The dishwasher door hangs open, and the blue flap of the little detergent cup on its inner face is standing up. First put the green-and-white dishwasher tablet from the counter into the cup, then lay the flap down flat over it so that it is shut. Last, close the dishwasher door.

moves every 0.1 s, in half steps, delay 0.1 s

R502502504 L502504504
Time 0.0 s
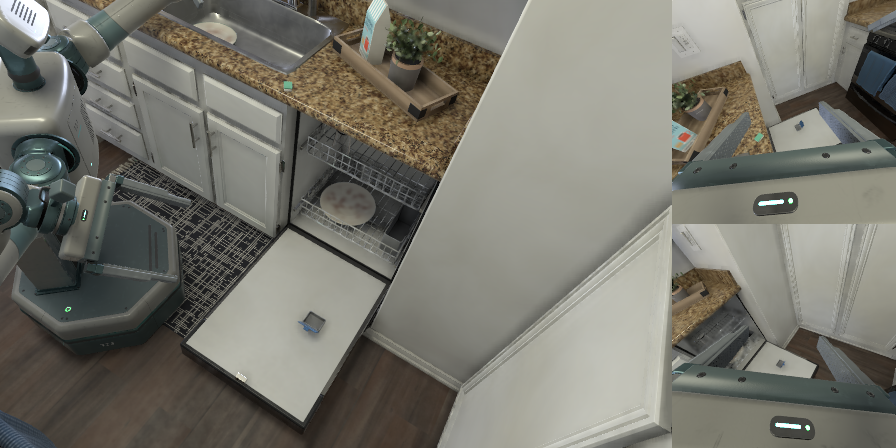C552 R455668365583552519500535406128e356696315 L447643536562552441429504429128e390679621

R502496504 L502498504
R502484504e496484500 L502486504e503480497
R502466504e497466499 L501468502e503460497
R501448502e498448501 L501448502e503442497
R501434502e504440500 L501436502e504430494
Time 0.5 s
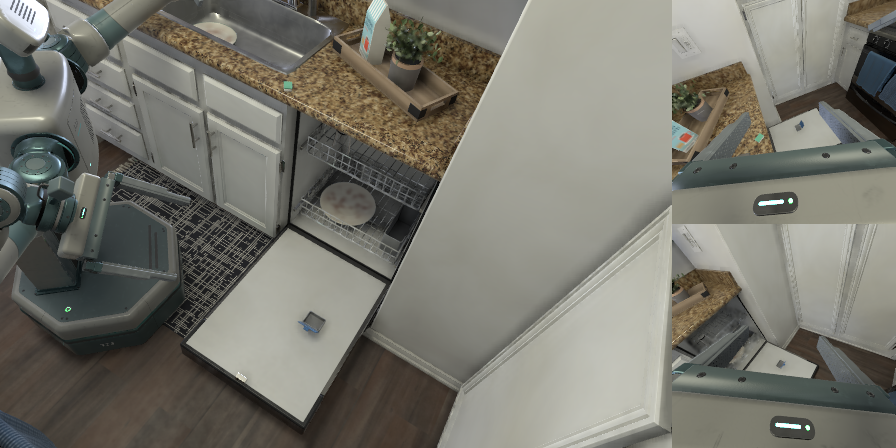C552 R455666365583552519500535406128e357694315 L447641536562552441429504429128e390677621

R501430502e506436499 L502432504e504428494
R503434503e503436501 L503436503e504432494
R503440503e498442501 L503444503e503438497
R502444504e496444500 L502448504e503442497
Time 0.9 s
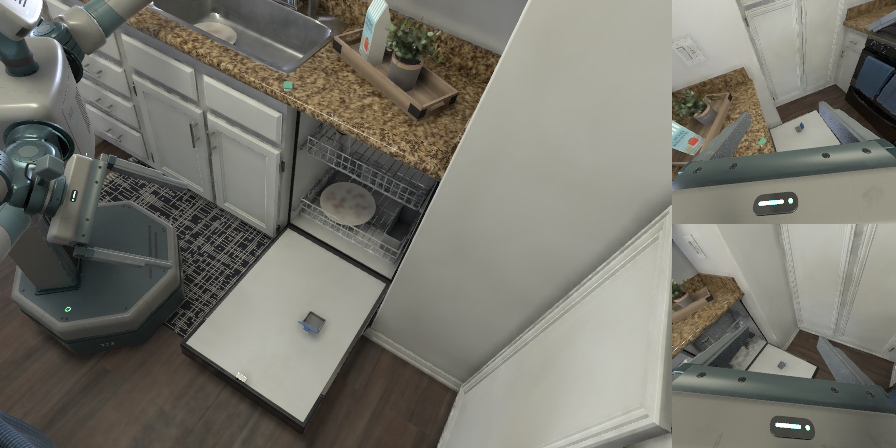C552 R455655364583552519500535406128e358684315 L447630535562552441429505429128e390667620

R502450504e491448499 L502452504e502446499
R502462504e483454501 L502464504e501454502
R502478504
hold
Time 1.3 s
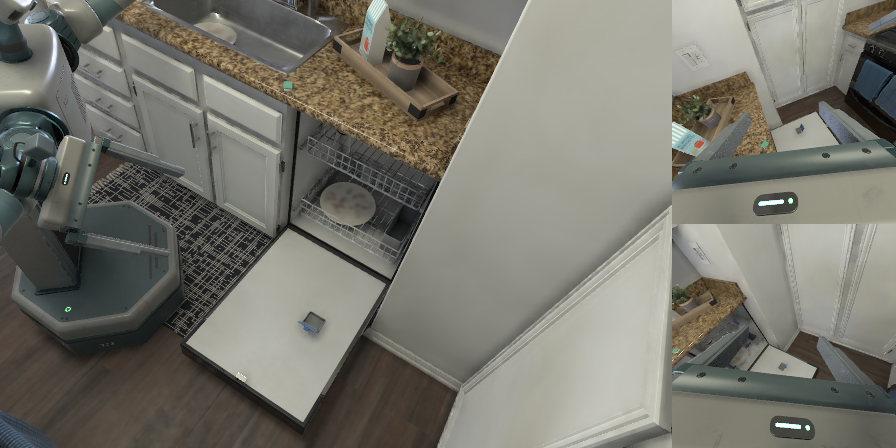C552 R455647365583552519500535406128e357675315 L447622535562552441429505429128e390658620

hold
hold
hold
hold
hold
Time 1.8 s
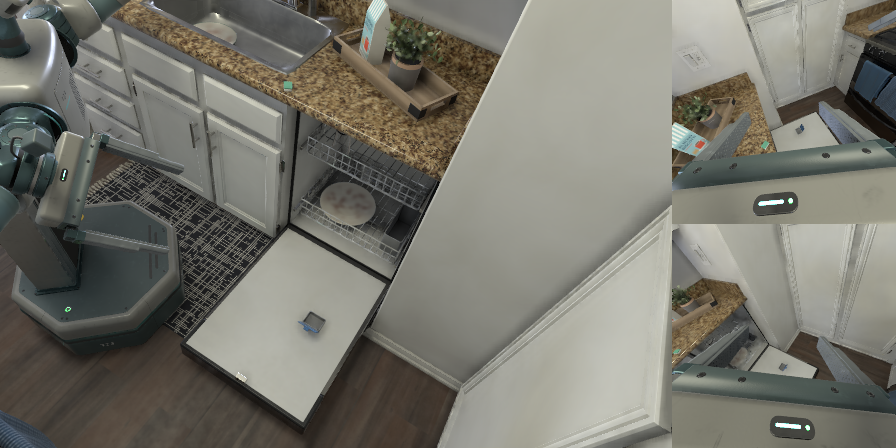C552 R455646365583552519500535406128e356673315 L447621535562552441429505429128e390657621

R504502505
R507504506
R512506508501500502500
R518510512503498503500e522506499
R525512518504498505500e532510497
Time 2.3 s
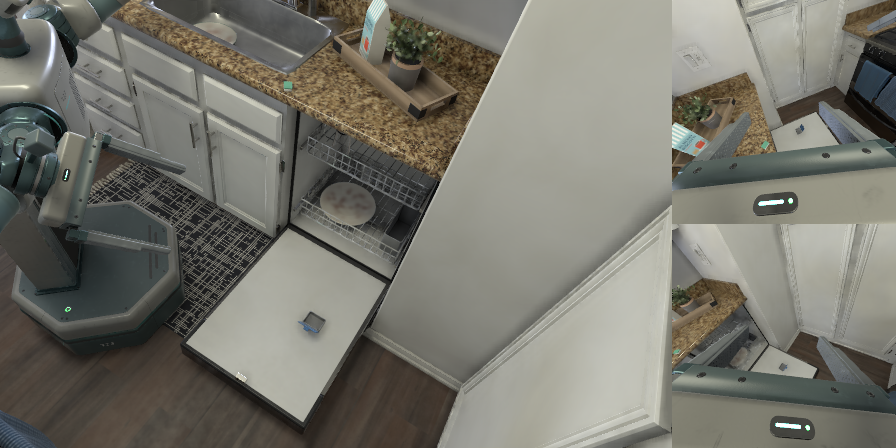C552 R456646365583552519499536407128e357673315 L447621535562552441429505429128e390657621

R531516522506496504500e537510499
R537518525507496506500e544508501
R543520529508496508500e550510500
R550524535508496508500e560510503 L502502504
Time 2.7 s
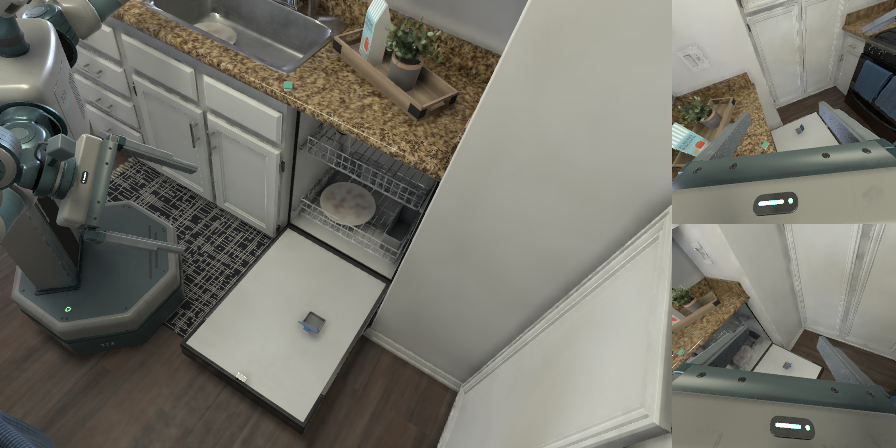C552 R461649368581554523500539408128e363674315 L447621535562552441429505429128e390657621

R555526542508496508500e570512505
R559530551508494509500e577512508
R562530558508494509500e584510512
R565534566507494512500e590510516
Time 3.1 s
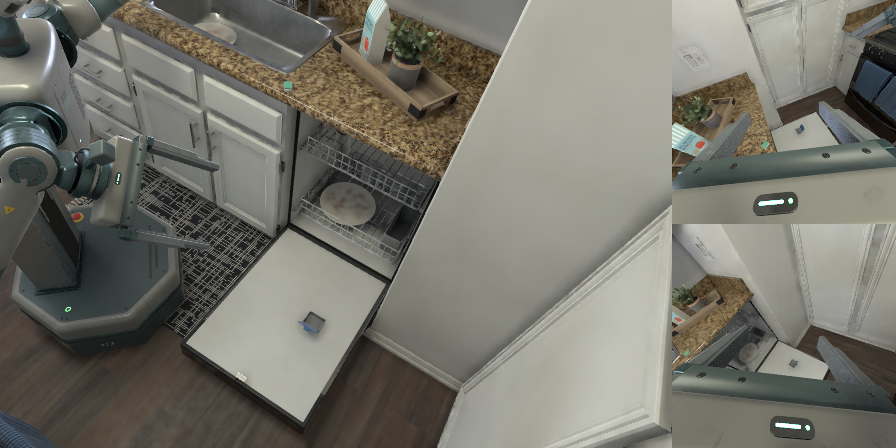C552 R470653375577557528501544410128e378677316 L447621535562552441429505429128e390657621

R568536573507494512500
R570538581508492514500
R571538589506492513500e606508533
R570538598504492514500e609506540
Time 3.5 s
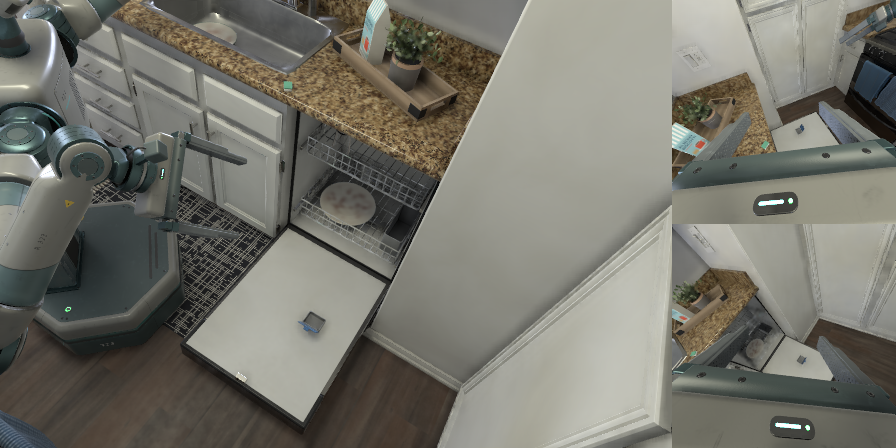C552 R481659387572561534501547412128e394678320 L447621535562552441429505429128e390657621

R570540607504492514500e611502546
R568540617502492514500e612496554
R565540627500492515500e616494561
R559538633499492513500e615490570
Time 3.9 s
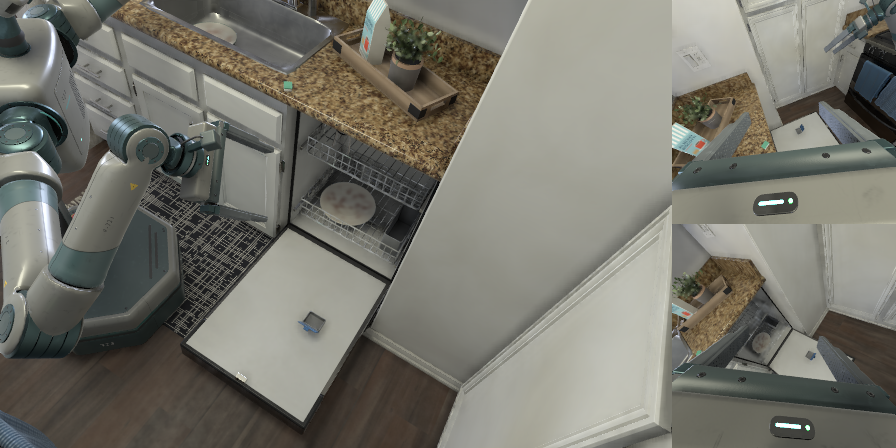C552 R491664402566565537501549413128e408678326 L447621536562552441429505429128e390657621

R555538639497494514500e613490576
R550540646495494513500e611482585
R541538652494494511500e607478593
R535538657491494510500e604478601
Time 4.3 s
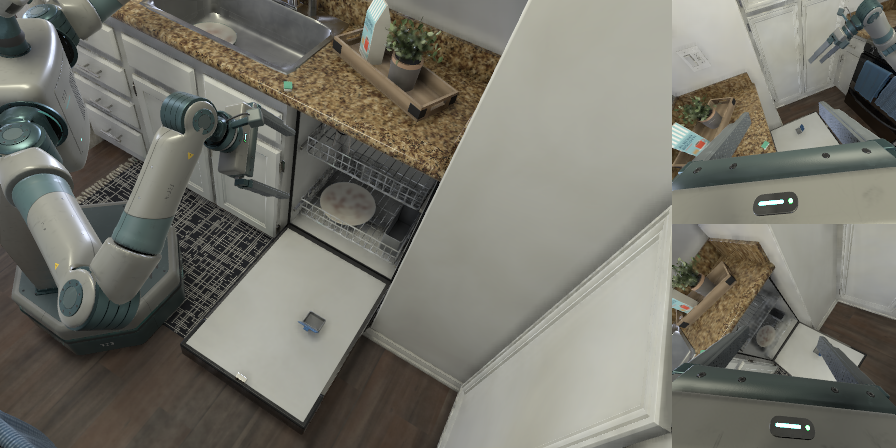C552 R499670423559571539501547412128e427676338 L447621536562552441429505429128e390657621

R527536658491494508500e599476608
R519536661488494507500e592472613
R513534662486494504500e586472620
R506534661486494502500e578466625
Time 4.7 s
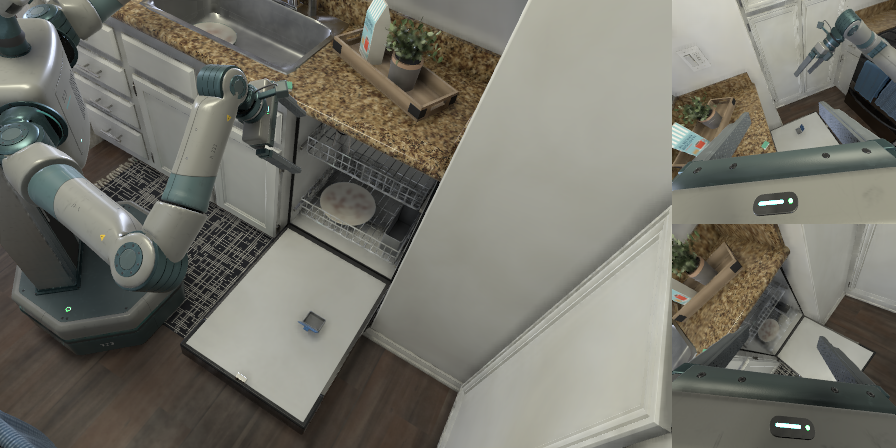C552 R504676451554576536501542409128e447671360 L448621536562552441429504429128e390657621

R499534659483494501500e571466630
R491532656482496499500e563466632
R483532653483496496500e553462634
R479530648482498494500e544464633
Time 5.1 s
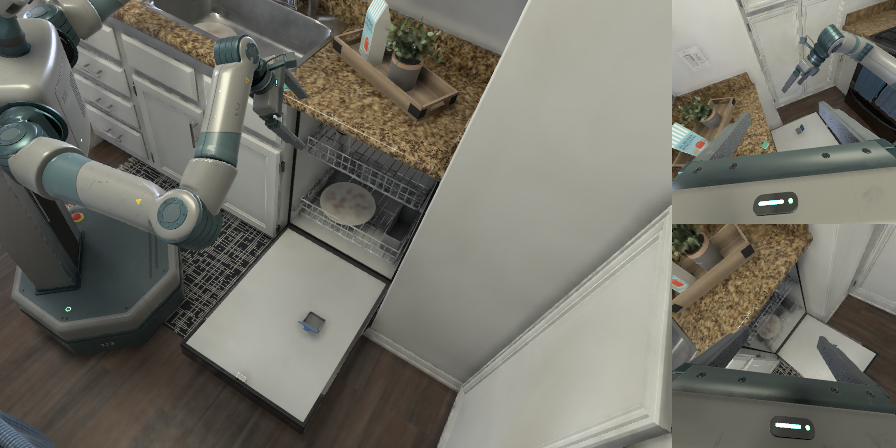C552 R504681473552580530503534406128e456667376 L448621536562552441429504429128e390657621

R474530642483498492500e535464633
R470528637483498490500e527462634
R465526632484498487500e519464631
R462526625484498487500e512466630
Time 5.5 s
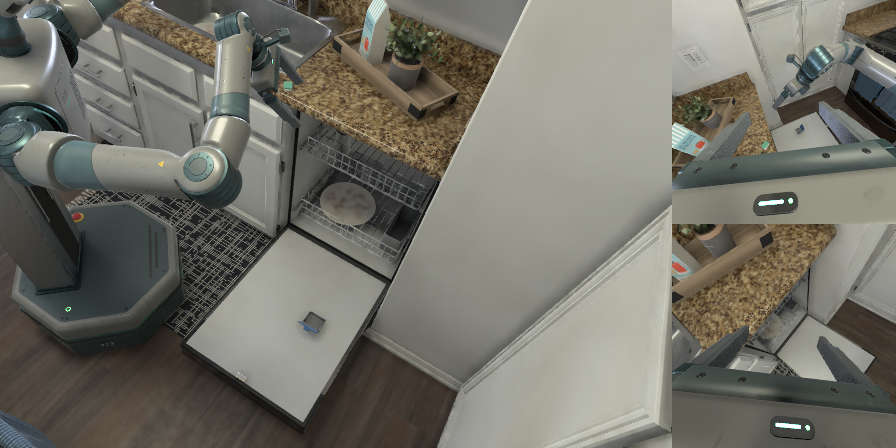C552 R499686498556580522506523403128e463659403 L448621536562552441429504429128e390657621

R461524617485498485500e505468624
R460522611485498485500e498468618
R459522602487498484500e492468614
R459520596488498483500e488472610
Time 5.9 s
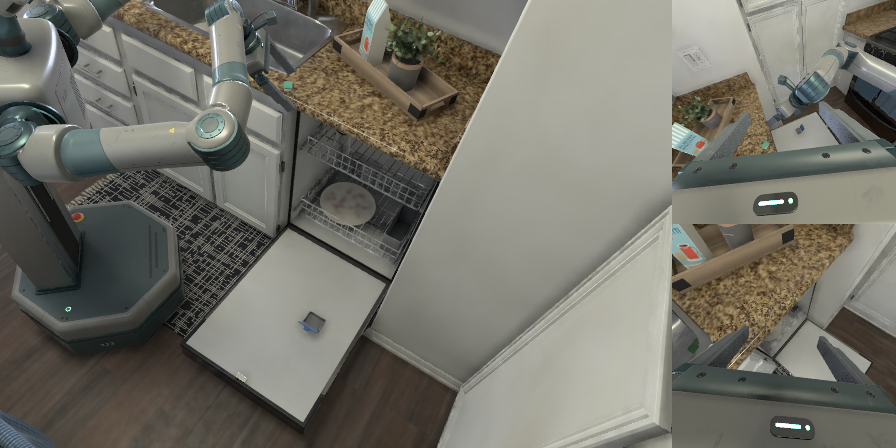C552 R493689516562577516508514401128e463654423 L448621536562552441429504429128e390657621

R458518590488498483500e485476602
R459516583490498482500e482478595
R461516576490496482500e480480589
R462514569491496484500e480484580
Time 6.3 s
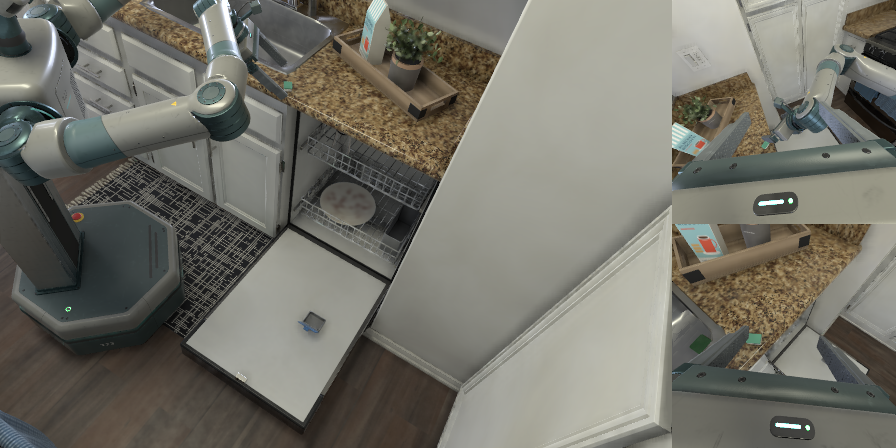C552 R487692527568572513510508401128e461651435 L448621536562552441429504429128e390657621

R465514561494498485500e480486574
R469512555494498485500e478484566
R471510549494498487500e480488559
R474510542495498489500e480488550
